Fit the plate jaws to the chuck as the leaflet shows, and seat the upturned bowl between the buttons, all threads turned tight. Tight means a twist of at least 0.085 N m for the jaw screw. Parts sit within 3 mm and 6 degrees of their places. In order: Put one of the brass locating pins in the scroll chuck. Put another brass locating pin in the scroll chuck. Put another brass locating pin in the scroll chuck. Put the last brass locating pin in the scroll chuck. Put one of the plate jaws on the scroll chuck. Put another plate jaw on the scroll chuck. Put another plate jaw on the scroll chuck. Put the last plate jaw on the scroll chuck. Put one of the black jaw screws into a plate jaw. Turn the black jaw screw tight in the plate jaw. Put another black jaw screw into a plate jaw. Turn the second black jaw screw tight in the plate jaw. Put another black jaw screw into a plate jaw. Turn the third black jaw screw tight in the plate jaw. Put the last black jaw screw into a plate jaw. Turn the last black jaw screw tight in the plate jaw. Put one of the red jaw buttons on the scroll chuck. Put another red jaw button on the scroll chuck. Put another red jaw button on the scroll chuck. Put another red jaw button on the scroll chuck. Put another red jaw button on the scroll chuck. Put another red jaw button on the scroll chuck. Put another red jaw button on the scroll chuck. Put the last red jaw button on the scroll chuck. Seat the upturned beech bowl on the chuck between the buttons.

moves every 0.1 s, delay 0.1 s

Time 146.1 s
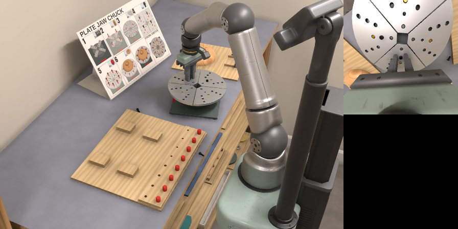C540 R523779634500600500435500424017e555673564

R500500500500448500500
R500500500500448500500
R500500500500448500500
R500500500500449500500
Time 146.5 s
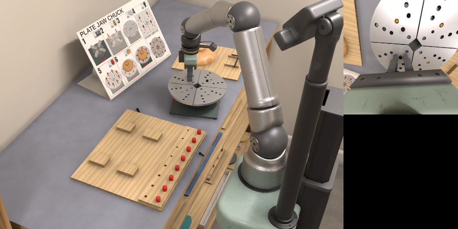C540 R523779635500600500509500400017e559673566

R500500500500449500500
R500500500500448500500
R500500500500448500500
R500500500499448500500
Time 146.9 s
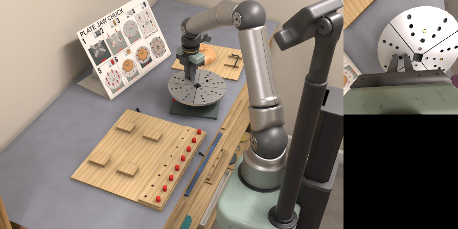C540 R523779635500600500577500436017e564673569

R500500500499449500500
R500500500500452500500
R500500500500470500500
R500500500500490500500
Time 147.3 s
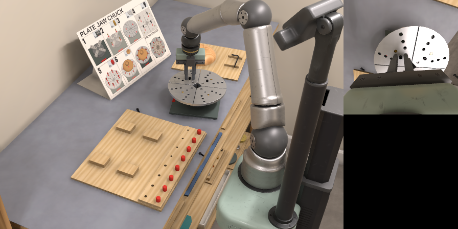C540 R523779635500600500600500508017e569674571

hold
R500500500500500500484
hold
hold
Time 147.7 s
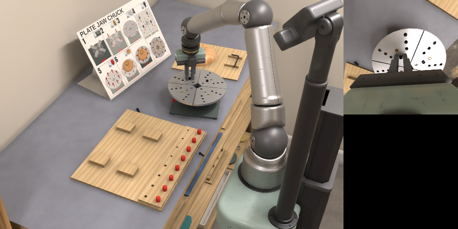C540 R523779635500600500599500517009e569674572

hold
R500500500500504500500
R500500500500523500500
R500500500500543500500
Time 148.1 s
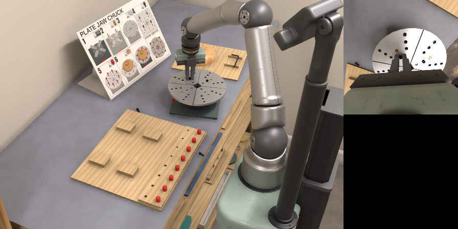C540 R523779635500600500600500510009e569674572

R500500500500551500500
R500500500500552500500
R500500500500553500500
R500500500501553500500
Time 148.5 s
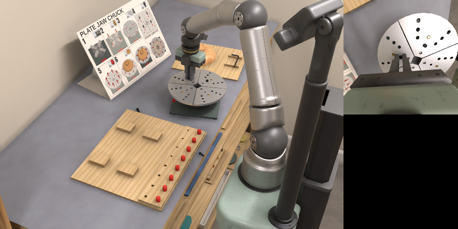C540 R523779635500600500578500438009e565673569

R500500500501553500500
R500500500500553500500
R500500500500553500500
R500500500500552500500
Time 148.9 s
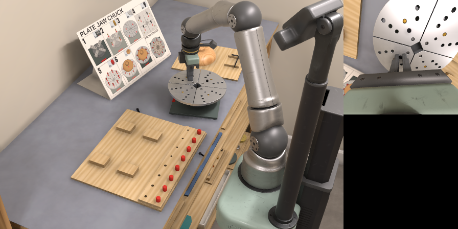C540 R523779635500600500498500400009e559673566

R500500500500552500500
R500500500500553500500
R500500500500553500500
R500500500500553500500
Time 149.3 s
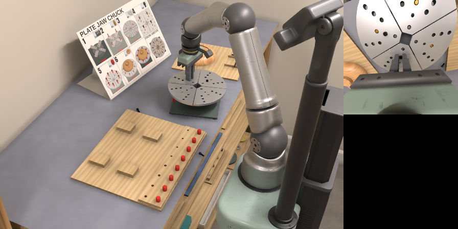C540 R523779635500600500434500425009e555673564

R500500500500553500500
R500500500500553500500
R500500500500553500500
R500500500500553500500
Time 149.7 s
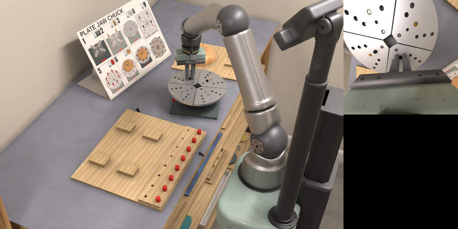C540 R523779635500600500400500497009e550673562

R500500500500552500500
R500500500500552500500
R500500500500553500500
R500500500500553500500
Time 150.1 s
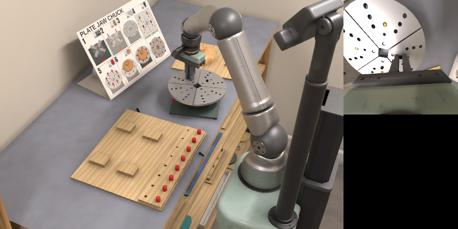C540 R523779635500600500428500570009e545674559

R500500500500553500500
R500500500500553500500
R500500500500553499500
R500500500500553499500
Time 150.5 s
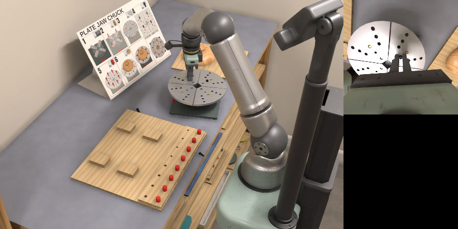C540 R523779635500600500502500600009e539676557

R500500500500552500500
R500500500500548500500
R500500500500530500500
R500500500500511500500
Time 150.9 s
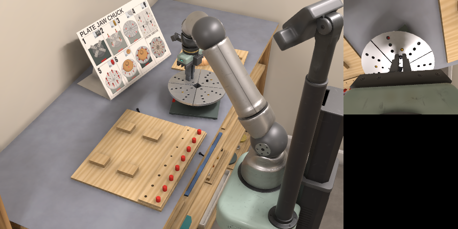C540 R523779635500600500570500571009e531679554

hold
hold
R500500500500493500510
R500500500500483500508
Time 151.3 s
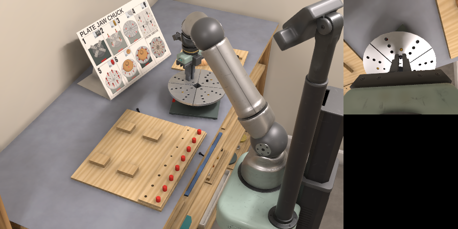C540 R523779635500600500571500571009e531680554

R500500500500468500500
R500500500500455500500
R500500500500450500500
R500500500500449500500
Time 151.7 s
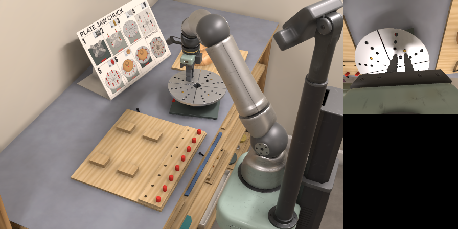C540 R523779635500600500524500597017e535678556

R500500500500448500500
R500500500500448500500
R500500500500448500500
R500499500500449500500
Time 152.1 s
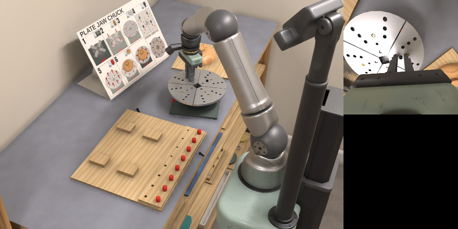C540 R523779635500600500439500579017e543675559

R500500500500449500500
R500500500499448500500
R500500500499448500500
R500500500500449500500
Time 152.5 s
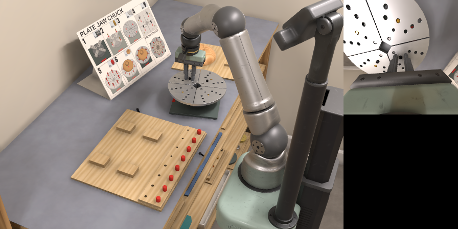C540 R523779635500600500401500512017e548674561

R500500500500449500500
R500500500500448500500
R500500500500448500500
R500500500500449500500
